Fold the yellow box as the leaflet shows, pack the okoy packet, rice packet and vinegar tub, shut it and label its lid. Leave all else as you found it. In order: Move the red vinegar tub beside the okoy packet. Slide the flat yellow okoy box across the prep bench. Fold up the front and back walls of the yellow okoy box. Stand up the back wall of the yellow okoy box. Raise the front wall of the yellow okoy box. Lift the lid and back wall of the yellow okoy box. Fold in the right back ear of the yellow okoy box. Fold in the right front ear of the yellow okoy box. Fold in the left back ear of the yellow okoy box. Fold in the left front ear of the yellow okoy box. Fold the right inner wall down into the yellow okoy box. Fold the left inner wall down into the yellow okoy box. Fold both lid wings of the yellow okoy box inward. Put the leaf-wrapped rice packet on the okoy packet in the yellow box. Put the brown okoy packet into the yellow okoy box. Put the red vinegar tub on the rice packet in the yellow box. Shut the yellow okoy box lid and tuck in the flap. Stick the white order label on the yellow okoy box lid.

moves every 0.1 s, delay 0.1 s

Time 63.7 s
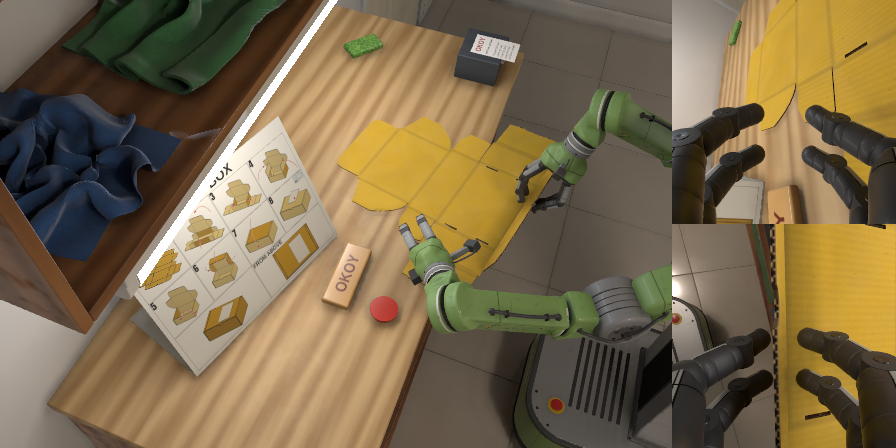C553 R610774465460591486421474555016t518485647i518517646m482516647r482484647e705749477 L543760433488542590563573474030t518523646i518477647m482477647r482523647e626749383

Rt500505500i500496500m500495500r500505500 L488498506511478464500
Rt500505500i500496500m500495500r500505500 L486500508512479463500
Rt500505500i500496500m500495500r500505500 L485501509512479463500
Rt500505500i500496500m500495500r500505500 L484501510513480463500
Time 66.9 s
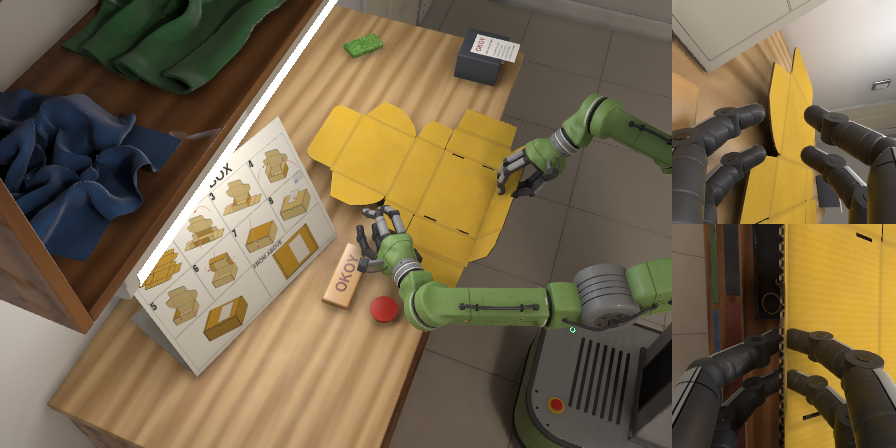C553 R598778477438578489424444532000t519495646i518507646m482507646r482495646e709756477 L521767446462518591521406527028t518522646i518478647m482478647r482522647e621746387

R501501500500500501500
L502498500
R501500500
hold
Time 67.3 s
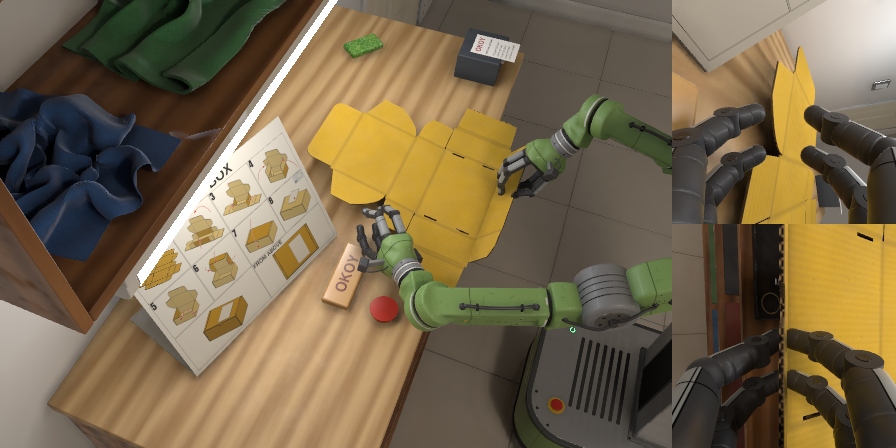C553 R599778477438577489424443532000t519495646i518507646m482507646r482495646e710756477 L521767446462518591521406527028t518522646i518478647m482478647r482522647e622746387

hold
Rt500532477r500543465
hold
R501502500
R500504500
R500506501
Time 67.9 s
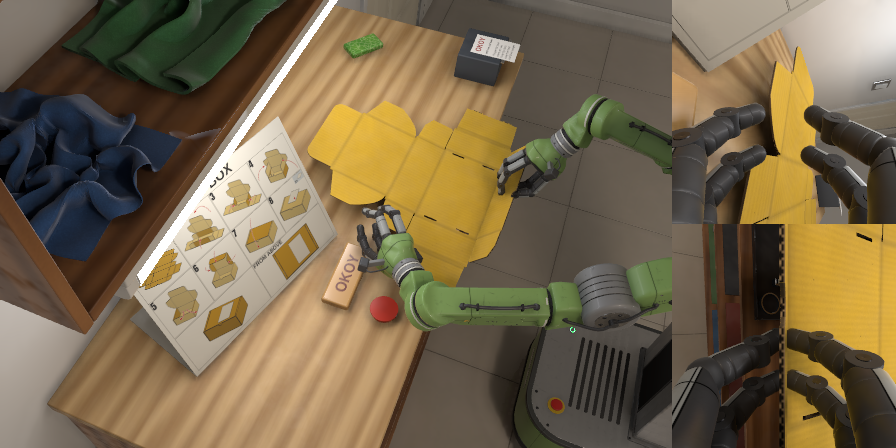C553 R599779477438577489424443532000t519495646i518507646m482507646r482495646e710756477 L521767446462518591521406527028t518522646i518478647m482478647r482522647e622746387

R500506501
hold
hold
hold
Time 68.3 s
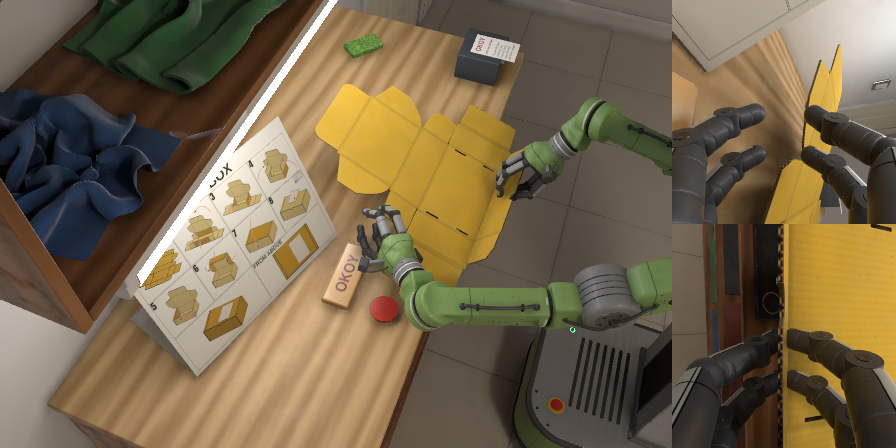C553 R598781477438577489424443532000t519495646i518507646m482507646r482495646e710756477 L521767446462518591521406527028t518522646i518478647m482478647r482522647e622746387

L502499516498507502500
L503498532496514504500
L503495539495517504500
L503495538495517504500t500498500i500504500m500503500r500497500
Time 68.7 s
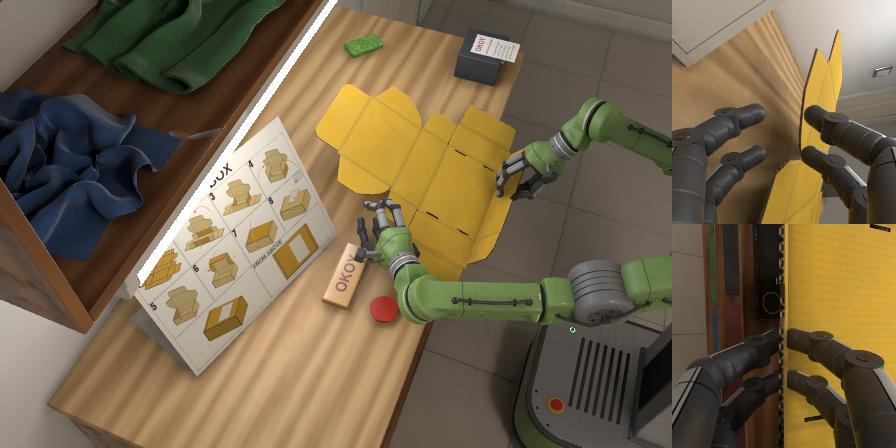C553 R598781477438577489424443532000t519495646i518507646m482507646r482495646e710756477 L522767454473520594527408527028t518522646i518478647m482478647r482522647e614741391

L504493536495516503500t500496500i500506500m500505500r500494500
Rt500525484i500465476m500464476r500535476 L504493533496515503500t500496500i500506500m500505500
Rt500509496i500487494m500486494r500513494 L503494531496514502500t500496501i500506500m500505500r500494500
Rt500499500i500500501m500500501r500500501 L502495527496513502500t500496501m500505500
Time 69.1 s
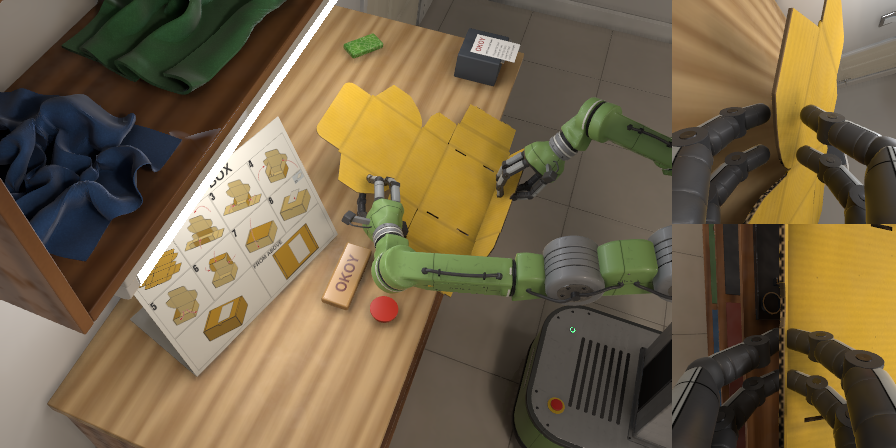C553 R598781477438577489424443532000t519495646i518507646m482507646r482494646e710756477 L524765469494525597538411525019t518518646i518483647m482483647r482517647e600731398

Rt500499500i500501500m500501500r500499500 L502496516497508501500t500498500i500502500m500501500r500499500
R500500500t500499499i500501499m500501499r500499499 L502498506t500492497i500512496m500512496r500488496
Rt500499499i500502499m500502499r500499499 Lt500498500i500501500m500502500r500499500
Rt500495500i500505500m500505500r500495500
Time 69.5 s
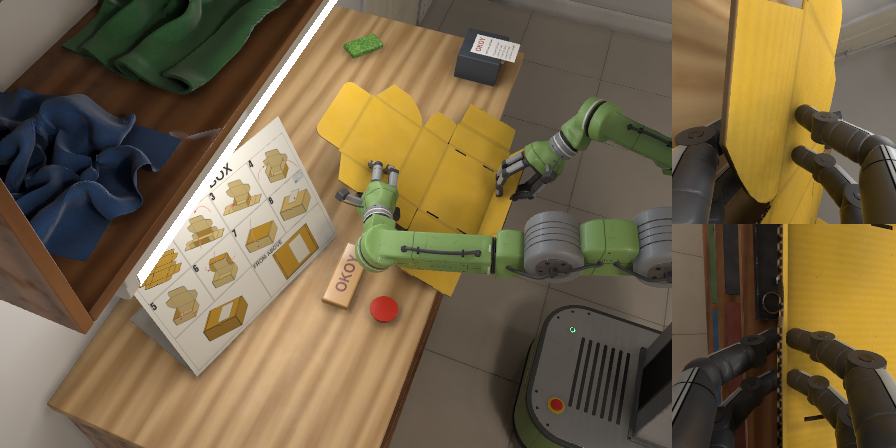C553 R598781477438577489424443532001t519492646i518509646m482509646r482492646e710756477 L525764475503528596541412524005t518512646i518491646m482490645r482510645e595725400

Rt500487500i500513500m500512500r500488500 Lt500502501i500495501m500496501
R502498500t500496500i500504500m500504500r500496500
R506492498t500495500i500506500m500505500r500494500 Li500499500m500499500
R511485495t500497500i500504500m500504500r500496500
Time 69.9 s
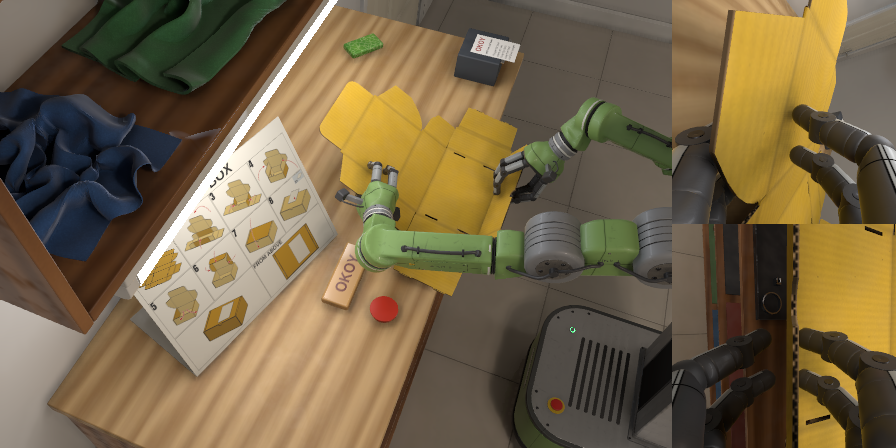C553 R599780477438577489424444532017t519484646i518517646m482517646r482484646e711756477 L524764475503528596541412524011t518513647i518487647m482486647r482513647e596725400

R515479493t500490500i500510500m500509500r500490500
R518476492t500490500i500509500m500510500r500490500 Lm500501500
R520473491
R520470494501498499500r500496500
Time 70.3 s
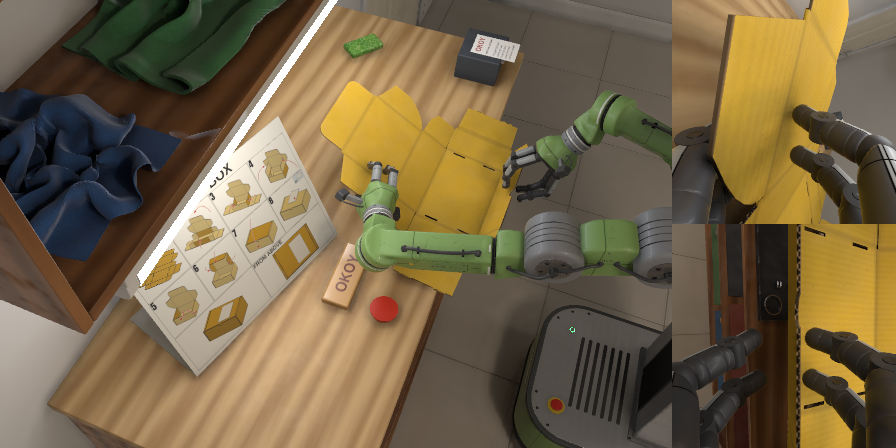C553 R605772474437577489424443533037t519474646i518526646m482526646r482475646e715753477 L525764475503528596541412524011t518513647i518487647m482486647r482513647e596725400

R511467511506488496500e482493499 Lm500502500
R501467530513478493500e458491500
R494475542517472493500
R492486546518470492500 Lm500501499
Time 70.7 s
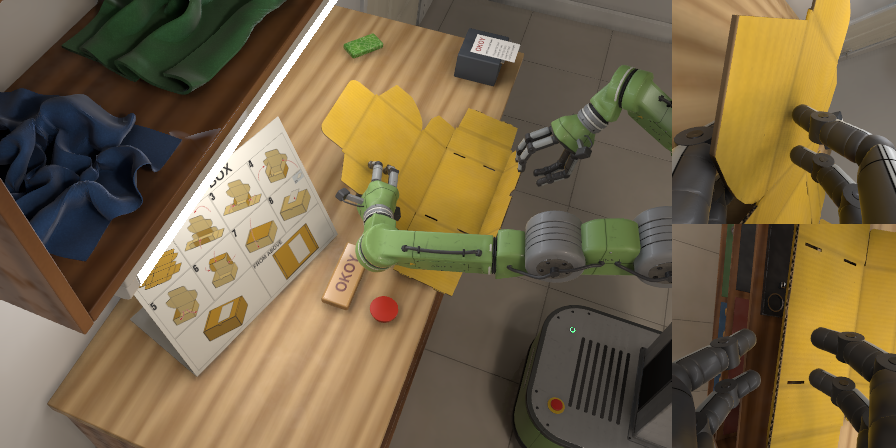C553 R608758480444582487417445509040t519472646i518528646m482528646r482472646e704749477 L525764475503528596541412524011t518513647i518487647m482487647r482513647e595724400

R491495549517470492500 Lm500501499
R489498550517470492500
R487501549518471492500
R484502549518471493500
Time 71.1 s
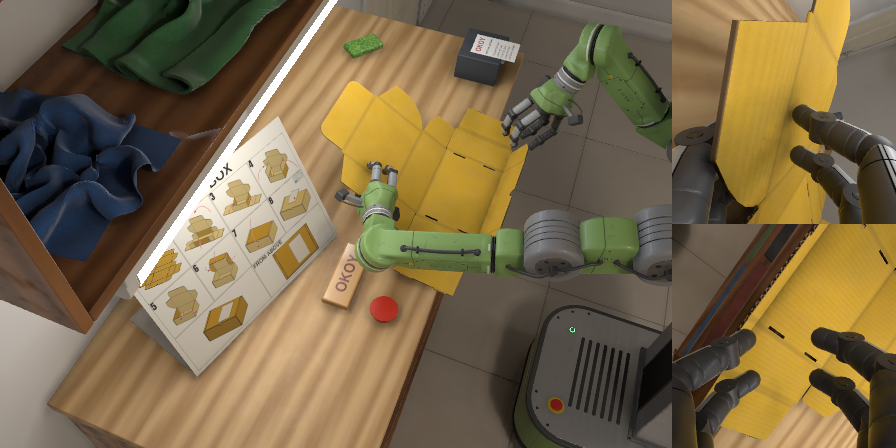C553 R604757501461591486418459460040t519472646i518528646m482528646r482472646e686743485 L524764475503528596541412524011t518513647i518487647m482487646r482513647e595724400

R480505548517472493500e461485522
R476509548516474494500e463485521 Le499502500
R471517547516476494500e464491521
R470526545515478495500
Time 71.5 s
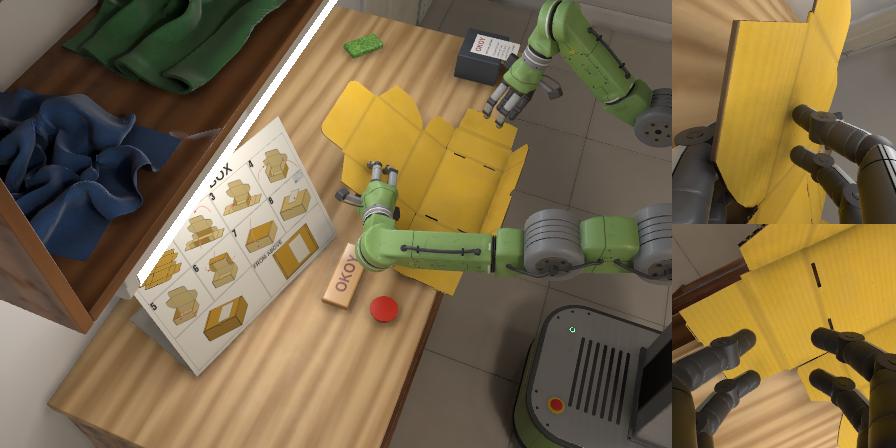C553 R595761521474596495439479423040t519472646i518528646m482528646r482472646e670737495 L524764475503528596541412524011t518513647i518487647m482487646r482513647e596725400

R479531533512483497500
R491532520509488498500 L503498499501501502500
R499528508505494500500 L507498497501503510500
R501521502 L510498496501506519500
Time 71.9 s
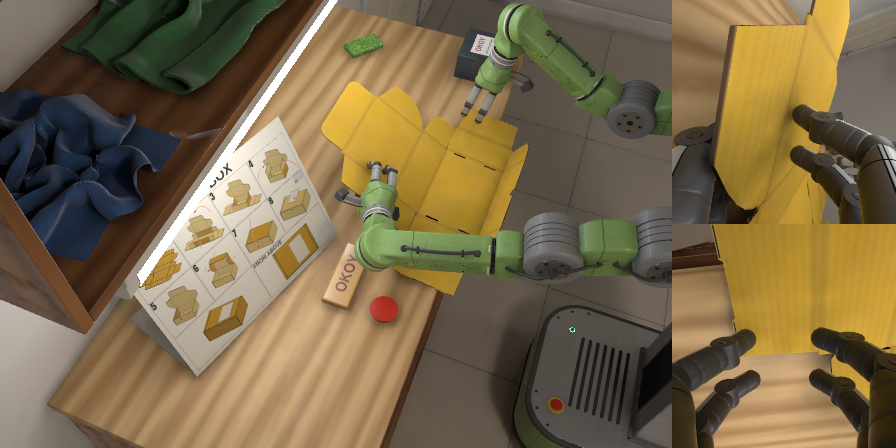C553 R588774534481598503458494409040t519472646i518528646m482528646r482472646e664741498 L524764475503527596543413523011t518513647i518487647m482487646r482513647e597727400

R501518499 L512498495501507523500m500499500
R501517499 L510498496501507522500
R501512499t500500501i500500501 L507499497500505515500
hold
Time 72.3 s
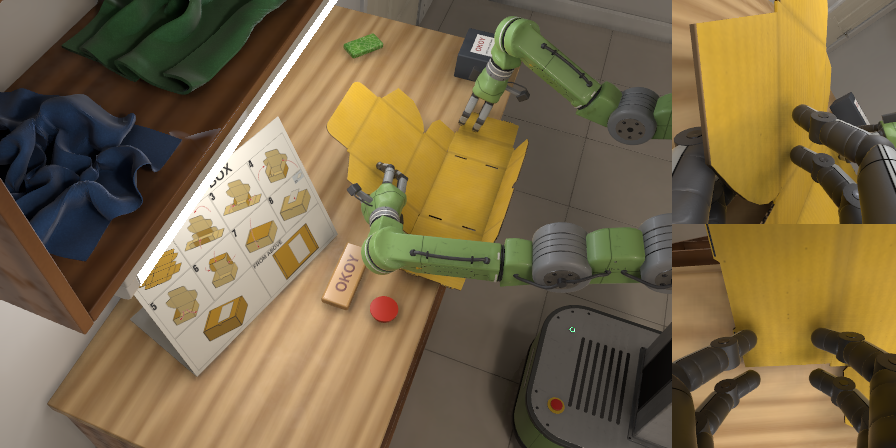C553 R588779534479598505458496409039t518473645i518528646m482528646r482472646e665743498 L528763473503527596570430517011t518513647i518487647m482487646r482513647e601732399

Rt500498502
Rt500498502
Li500501500
Rt500497503
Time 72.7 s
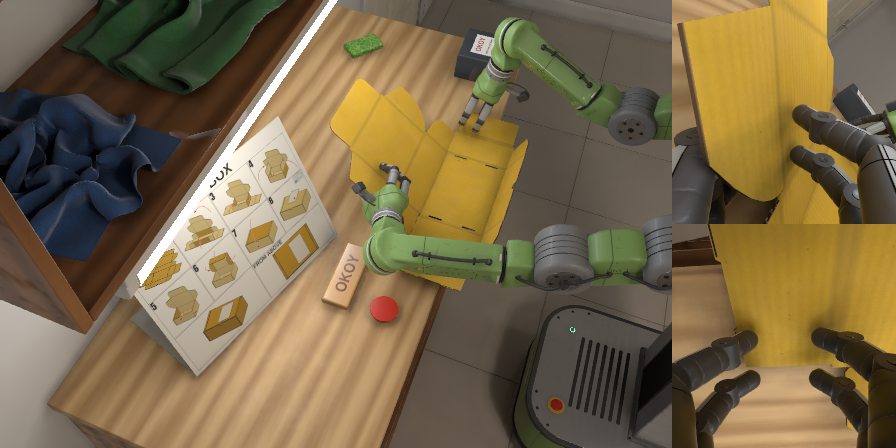C553 R588779534480598506458497409039t518474646i518528647m482528646r482472646e665743498 L529764473504528596571432517010t518513647i518487647m482487646r482513647e601732399

R501511499i500499500
L499500502
Rt500496502
L500500502500500500500
Rt500495502
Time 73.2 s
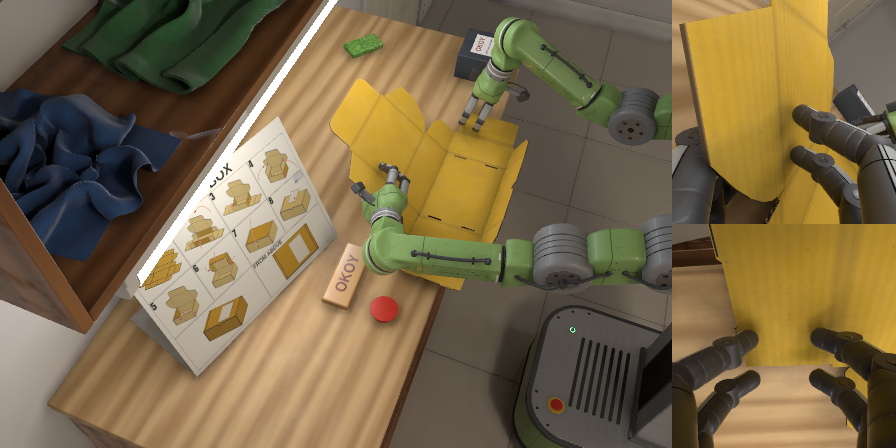C553 R588779534480598506458497409038t519474646i518528647m482528646r482472646e665743498 L529764473504527596571432517010t518513647i518487647m482487646r482513647e600732399

L500499501
Rt500495502 L504496499501503505500
Rt500495502 L512490497503507514500
Rt500494502 L518486494504510521500t500495500m500504500r500495500
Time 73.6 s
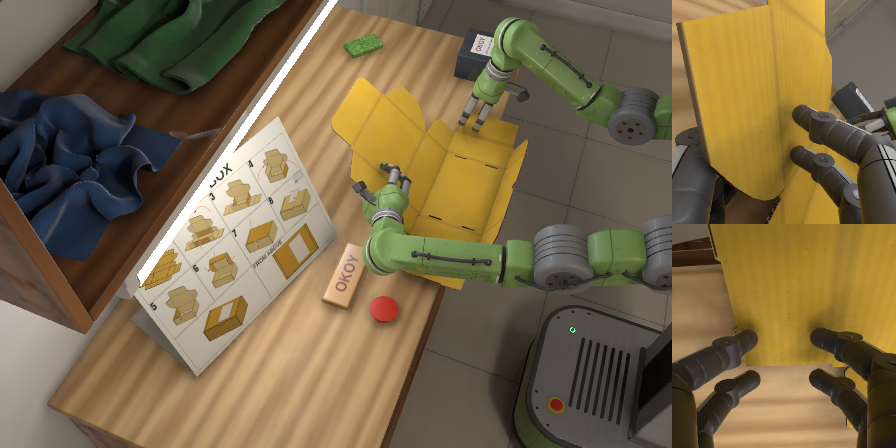C553 R588779534480598506458497409038t519473646i518528647m482528646r482472646e665743498 L531762472506526596578438512010t518513647i518487647m482487646r482513647e602733398

L521487493504512523500
L521490493504513524500t500495500m500505500r500494500
L521493493505513524500t500495500m500505500r500499500
L521494492505513523500t500496500m500505500r500500499
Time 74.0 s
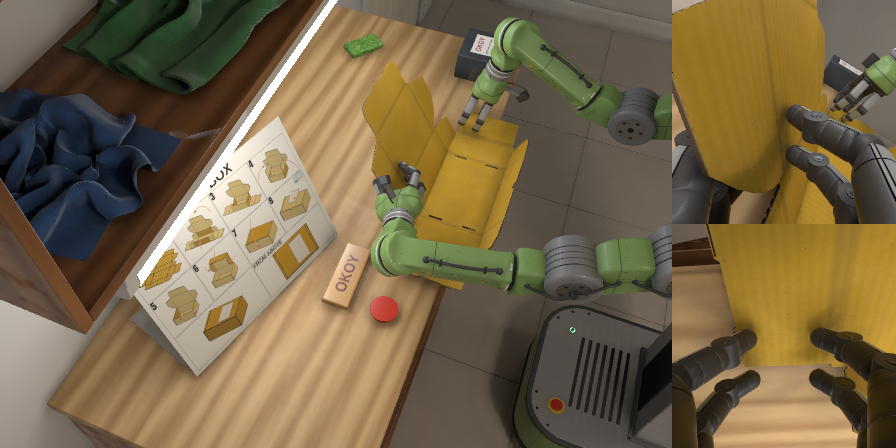C553 R588779534480598506458497409039t519473646i518528647m482528646r482472646e665743498 L539757469514523596595468494005t518507647i518486647m482491647r482509647e607738396

Rt499494502 L522495491504513523500t500497499i500506498m500505498r500493497
L522496491504512523500t500488493i500522490m500519489r500477489
L523497492504512523500t500477485i500537477m500534476r500462476
L523500492504512524500t500471478i500544466m500543464r500455463
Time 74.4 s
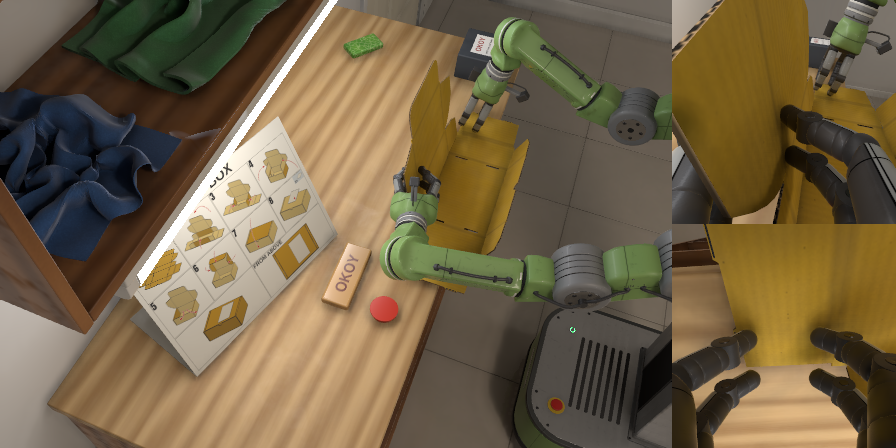C553 R588779534480598506458497409039t518473646i518528647m482528646r482472646e665743498 L549755465522523595597502477000t518503645i518490646m482493646r482507646e611742394

Rt500493503 L524504491504511524500i500543467r500457464
L524508490504510524500t500474481i500543468
L525511490504510524500
L523513491504510524500i500542470
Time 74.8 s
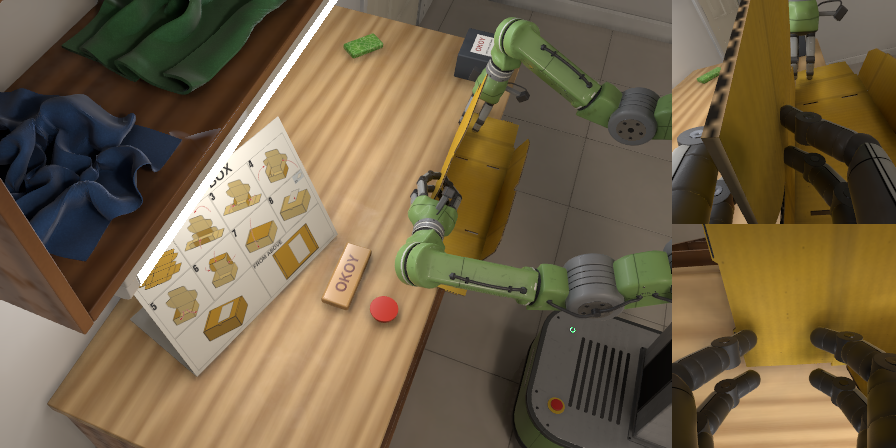C553 R588779534480598506458497409039t518472647i518528647m482528646r482472646e665743498 L559757460527524593586537466000t519502644i518490644m482493646r482506646e618747392

Rt500493502 L521514493503510524500
L519516494503510524500
L518519494503509523500
Rt500493502 L516523495502508522500i500540472m500542465r500457464
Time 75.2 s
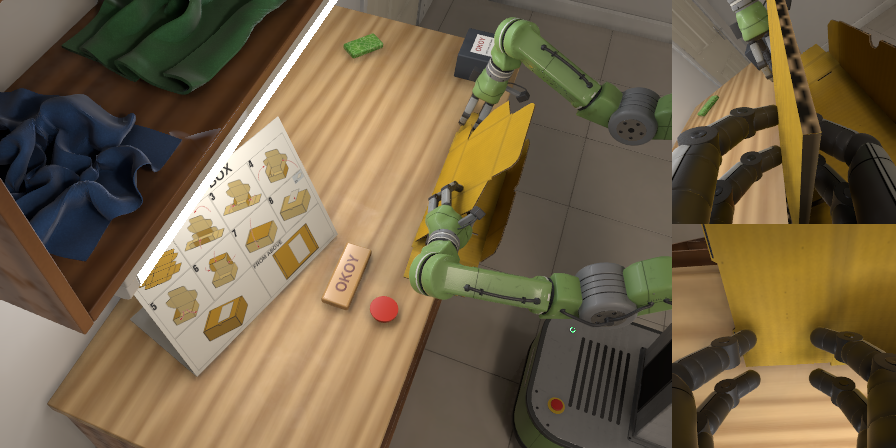C553 R588779534480598506458497409039t518472647i518528647m482528646r482472646e665743498 L568762456530526592563567460000t519503644i518491644m482494646r482506646e624751391

L514525495502508522500
L510521497502507518500
L505515499
Li500539473m500543466r500460466
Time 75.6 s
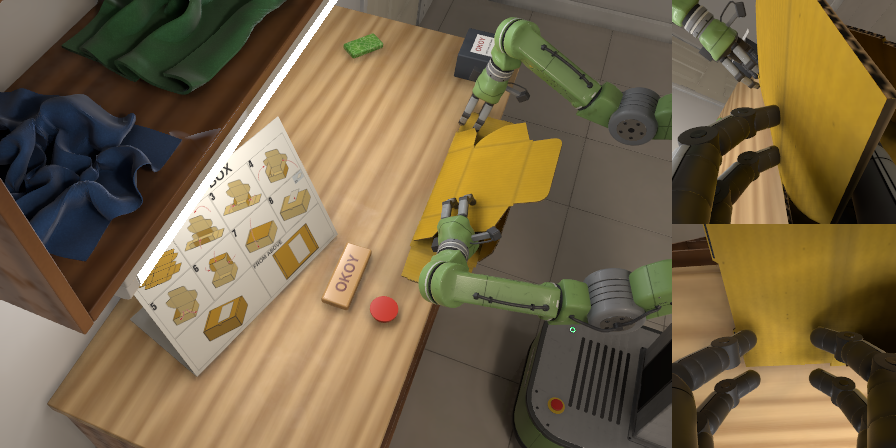C553 R588779534480598506458497409039t518472647i518528647m482528646r482472646e665743498 L571768454532528591540583460000t519503645i518491644m482492645r482504645e628754390

hold
hold
L501508501497500498500
hold
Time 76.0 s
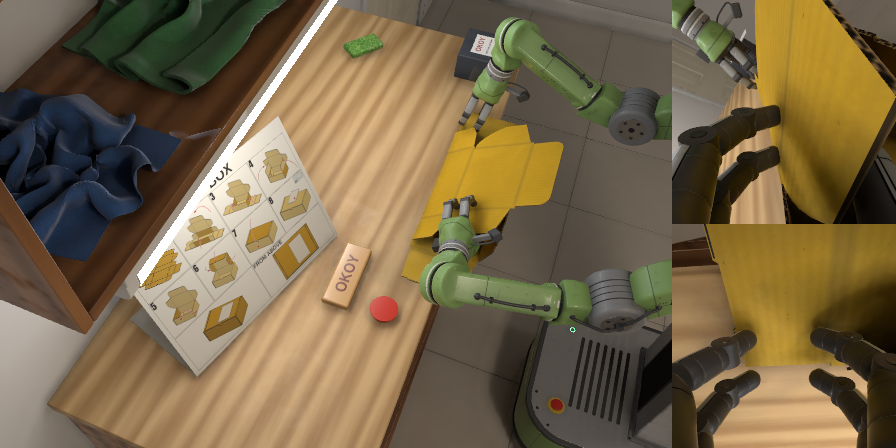C553 R588779534480598506458497409039t518472647i518528647m482528646r482472646e665743498 L572768454531529590539583460000t519504645i518491644m482491645r482504645e628754390

hold
Rt501493501
hold
hold
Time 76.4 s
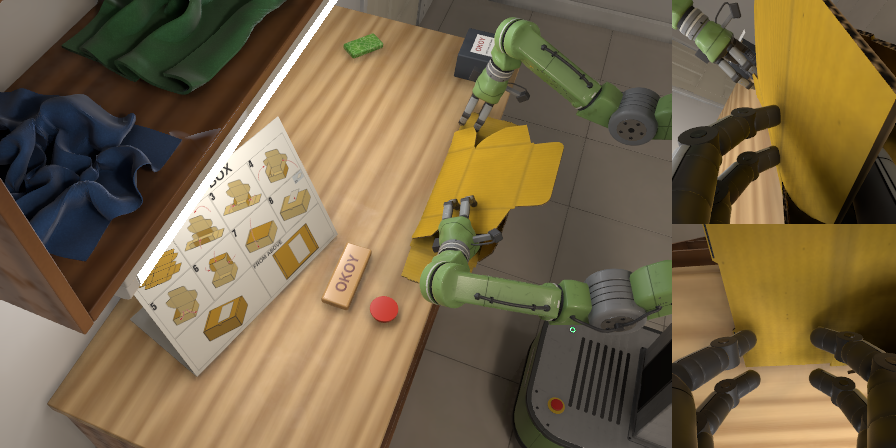C553 R588779534480598506458497409040t518472646i518528647m482528646r482472646e665743498 L572768454532529590539583460000t519504645i518491644m482492645r482504645e628754390

Rt501494502
L496501503496497492500
L488490506493493480500t500472480i500538474r500460465
L481482509492489472500
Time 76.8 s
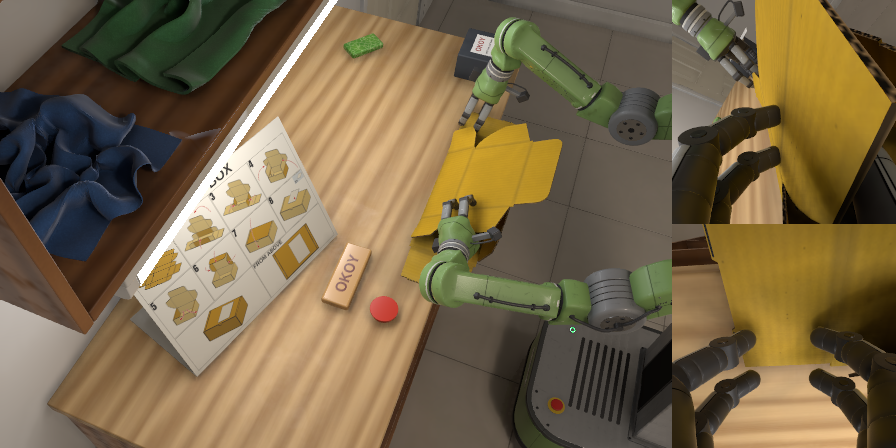C553 R588779534480598506458497409040t519472646i518528647m482528646r482472646e665743498 L570766455532528590550576459000t519504645i518492644m482492645r482504646e626753391

L478480511491487470500i500538475m500544465r500459464
L476482512491487469500
Rt500495503 L473484514492487469500
L472488514493486470500t500485492i500522490m500525486r500476485
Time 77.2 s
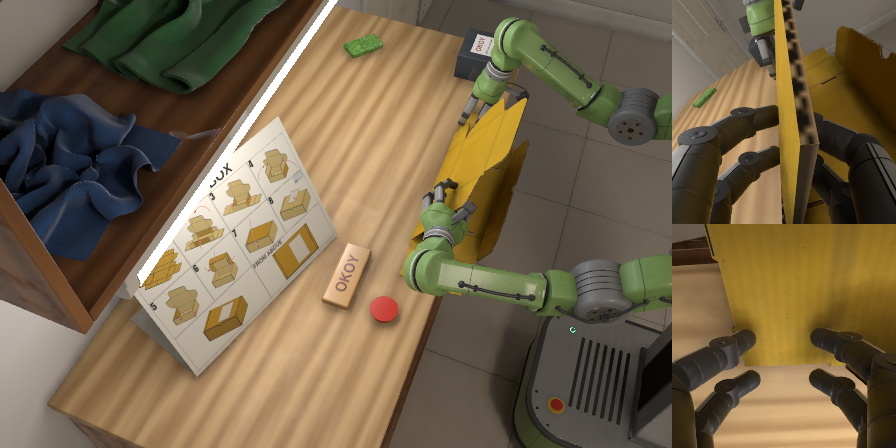C553 R588779534480598506458497409039t519472646i518528647m482528646r482472646e665743498 L560758459529524593583542463000t519503644i518491644m482493645r482504646e618747392

L472493514494485471500t500501500i500501500m500501500r500499500
L474497513497485471500i500500499m500499500r500501500
L476500513500485472500t500502500i500500499m500499500r500501500
Rt499495502 L477502512502484472500t500502500i500500499m500499499r500501499
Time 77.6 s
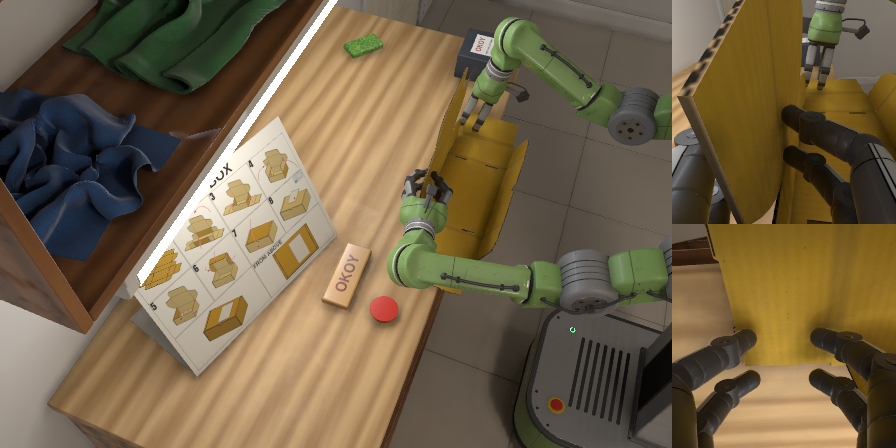C553 R588779534480598506458497409039t519473647i518528647m482528646r482472646e665743498 L549756464520517596598502479001t519505645i518488645m482490646r482507647e613743394

L478504512503483472500t500502500i500500499m500498499r500501499
L484504509502487478500t500510501i500491501m500491500r500512500
L492503505501493488500t500514502i500485501m500488501r500517500
L494502498501495494500t500507501i500491501m500495501r500509500
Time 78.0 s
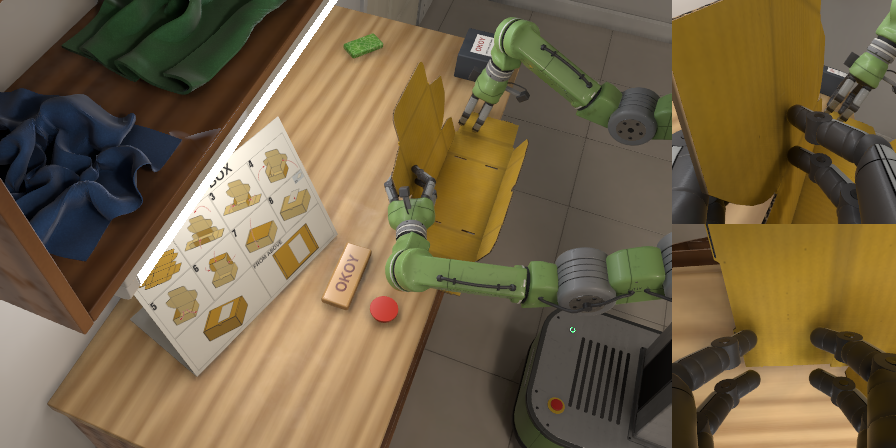C553 R588779534480598506458497409039t518473646i518528647m482528646r482472646e665743498 L542757468508510599596473495019t519515646i518480646m482483646r482517646e613743394

L490505489500493493500t500507500i500492500m500493500r500507500
L486506480498490493500t500510500i500492500m500491500r500507500
L485504473496488496500i500494500m500492500
L486501465493487501500i500498500
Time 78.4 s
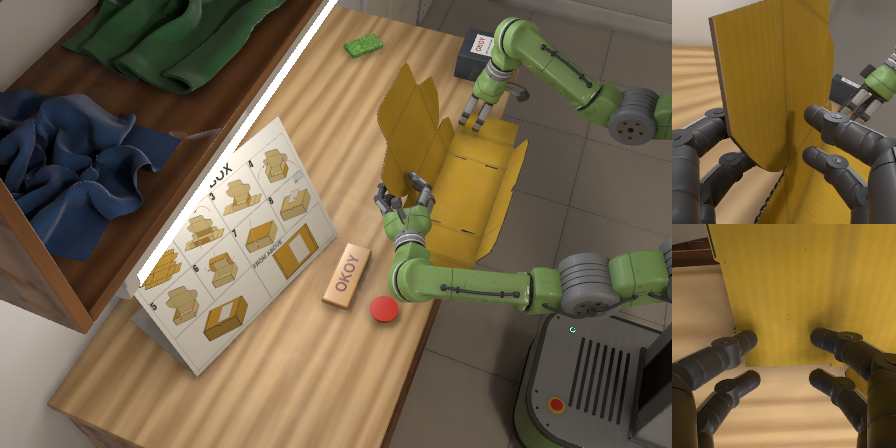C553 R588779534480598506458497409039t518473646i518528647m482528646r482472646e665743498 L537759460497512599593465507040t519526646i518471646m482474646r482526646e615745391

Rt500495502 L486498457489486507500i500502500
L496496460486494513500t500506500i500497500m500494500r500506500
L514496473486509518500t500511500i500490500m500489500r500511500
L526497484486521521500t500515500i500485500m500484500r500516500
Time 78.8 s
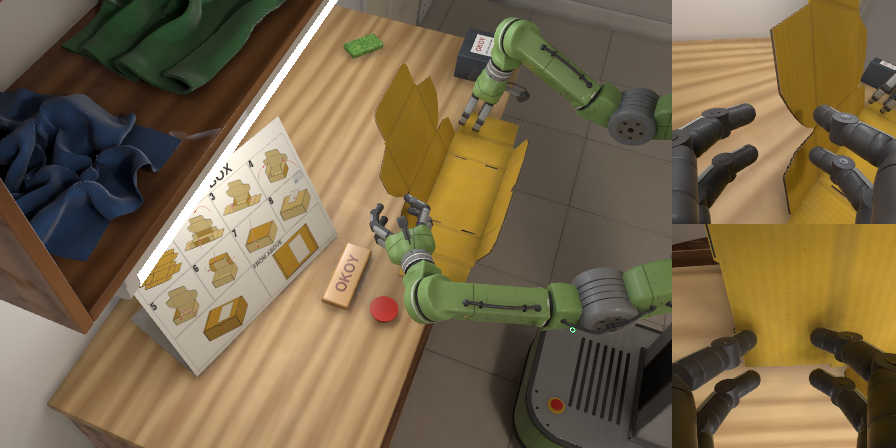C553 R588779534480598506458497409039t518473646i518528647m482528646r482472646e665743498 L536758444487527595597484518050t519533646i518467646m482468647r482532646e620746386

L530498490485526522500t500517500i500482500m500482500r500518500
L528497493485527522500t500517500i500482500m500482500r500518500
L525498495485527521500t500512500m500487500r500513500
L519498499485528521500i500493500
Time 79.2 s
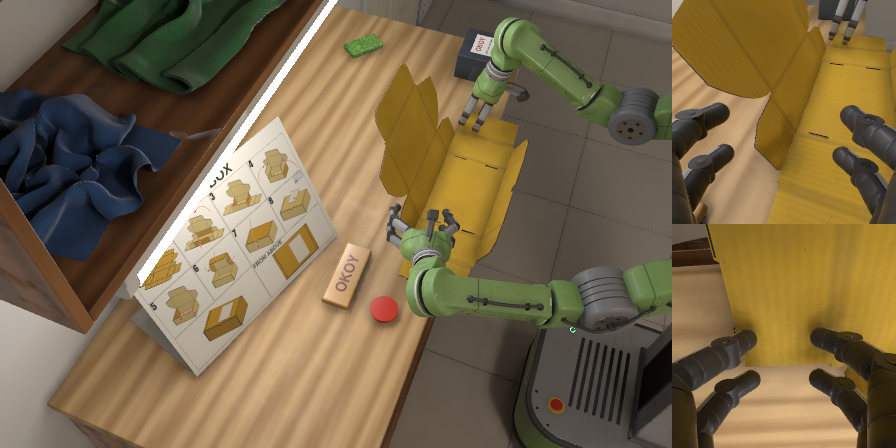C553 R588779534480598506458497409039t518473646i518528647m482528646r482472646e665743498 L548758439508546588597515483091t519554646i518447646m482447647r482553647e618743386

L513499503485528521500
L510499507485527522500
L510500511485527522500
L510502516485527521500
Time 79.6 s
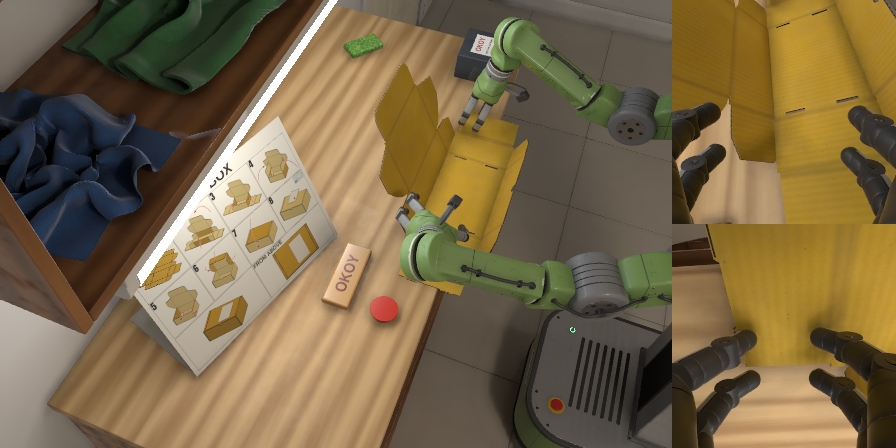C553 R588779534480598506458497409039t518473646i518528647m482528646r482472646e665743498 L553759440521568570574536444095t519556646i518444646m482444647r482556647e613737391

L511504520485526521500
Re504506499 L512505522485525521500e507490524
L513507524485525521500e511492524
Rt500495501 L514507526485526522500e513496525
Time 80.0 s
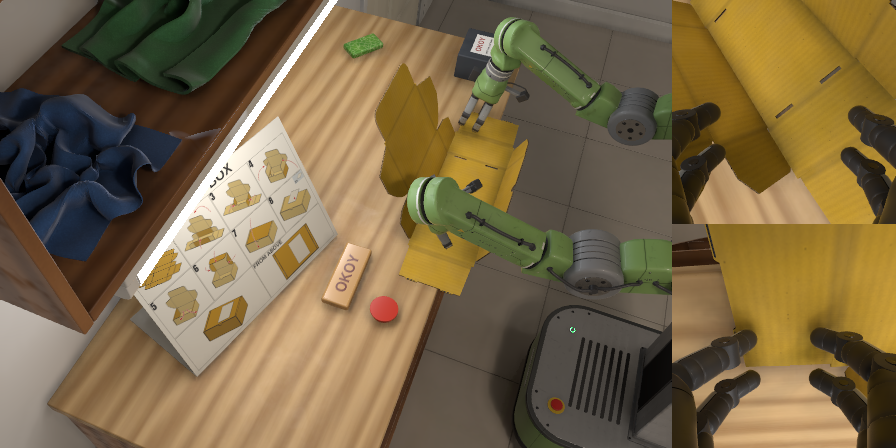C553 R588779534480598506458497409039t518473646i518528647m482528646r482472646e665743498 L557761448519587546536538415095t519556646i518444646m482444647r482556647e615733400

L514509527486526522500e515502524
R502508499 L512509531486525521500e516504525
R503502499 L509510537486525521500e515506529
R504496500t501496502 L506512540485525522500
